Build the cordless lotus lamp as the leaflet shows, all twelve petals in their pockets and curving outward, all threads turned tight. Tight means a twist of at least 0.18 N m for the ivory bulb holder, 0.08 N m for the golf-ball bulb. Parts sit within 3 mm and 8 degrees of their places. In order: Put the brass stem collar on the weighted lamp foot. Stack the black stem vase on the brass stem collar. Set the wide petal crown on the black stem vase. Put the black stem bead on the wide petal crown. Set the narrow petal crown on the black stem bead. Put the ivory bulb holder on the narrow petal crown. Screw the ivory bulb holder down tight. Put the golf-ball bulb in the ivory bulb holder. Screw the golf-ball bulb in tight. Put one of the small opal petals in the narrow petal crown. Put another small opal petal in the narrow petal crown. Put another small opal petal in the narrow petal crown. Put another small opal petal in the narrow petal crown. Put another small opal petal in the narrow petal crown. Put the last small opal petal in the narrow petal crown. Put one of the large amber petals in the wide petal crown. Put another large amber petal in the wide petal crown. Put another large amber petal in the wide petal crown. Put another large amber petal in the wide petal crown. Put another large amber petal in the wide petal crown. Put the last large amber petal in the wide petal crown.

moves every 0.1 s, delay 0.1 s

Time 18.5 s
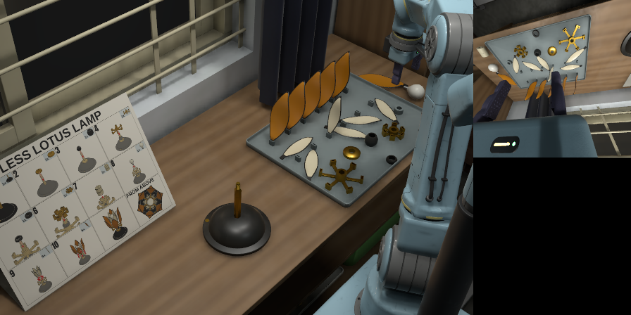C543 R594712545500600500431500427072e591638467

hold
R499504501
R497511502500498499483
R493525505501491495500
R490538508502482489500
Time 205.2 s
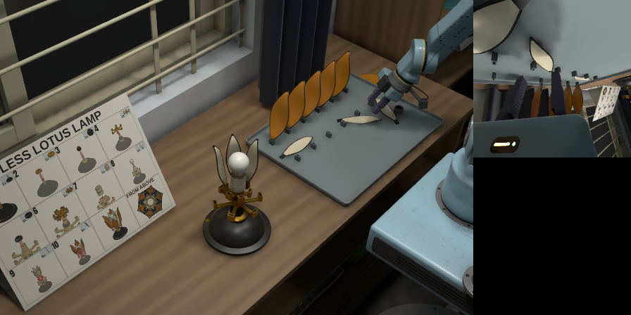C543 R598773595450587498505500400042e660660573

R494517499500499510500
R495516500500499507500
R497513500
R497509499500500501500
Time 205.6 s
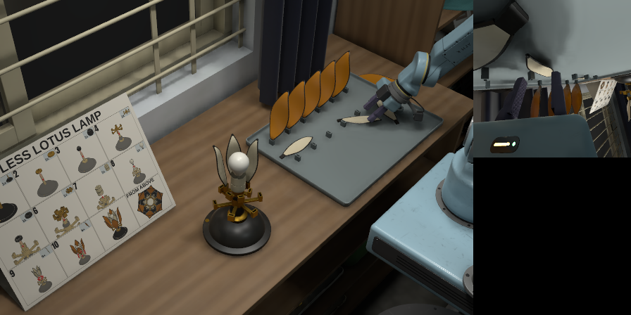C543 R596780595440580496506500400042e670674574

R498506500
hold
R500501500
R500500499500500500494
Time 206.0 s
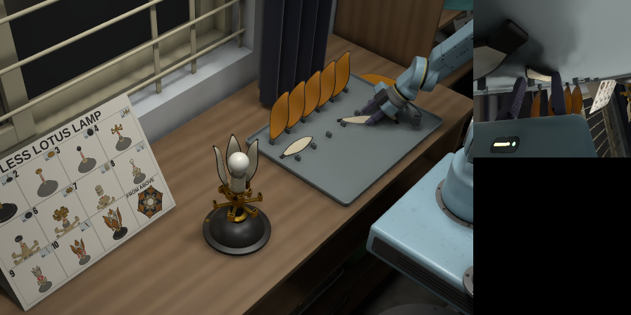C543 R595783595439579496506500400042e670678575

R500500500
R500500501e497498501
hold
hold
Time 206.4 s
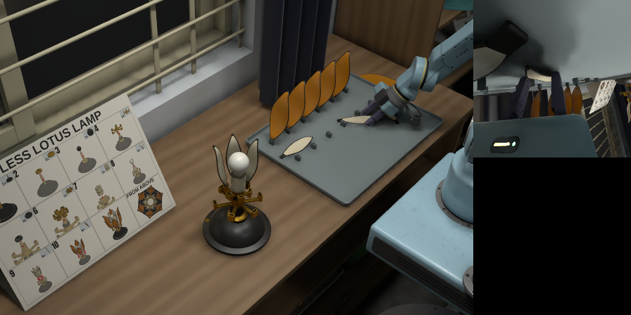C543 R595783595439579496506500400036e669677575

hold
R500500500500500500464
R500500501
hold
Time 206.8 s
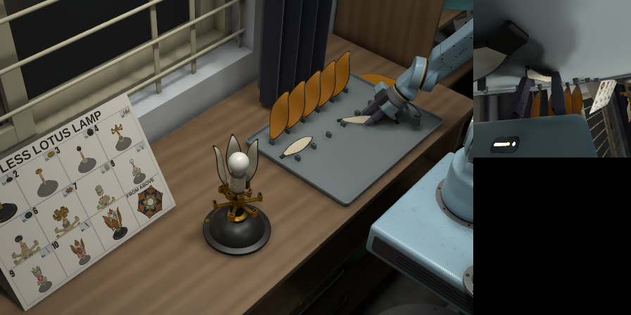C543 R595783595439579496506500400032e669677575

hold
hold
hold
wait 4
R500492500
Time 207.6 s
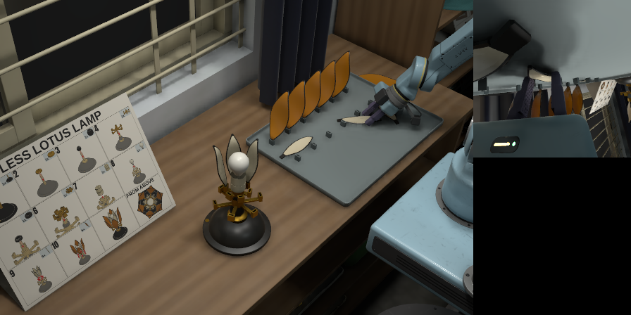C543 R595783595439579496506500400030e669677575

R498483498501500499500
R490475491507497493500
R481473484512495488500
R479478482513494485500
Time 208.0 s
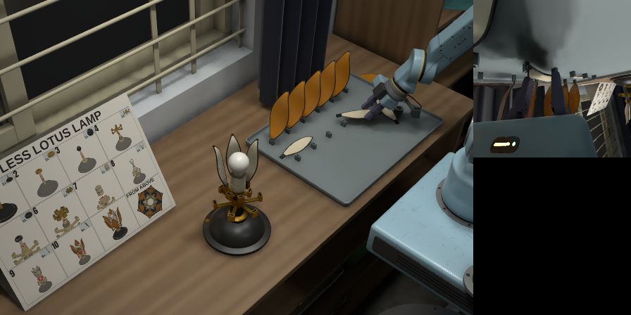C543 R592775593445583501509507401030e665668574

R483486484512494486500
R484489486511494486500
R485490486511494486500
R484490486511494486500e432471481
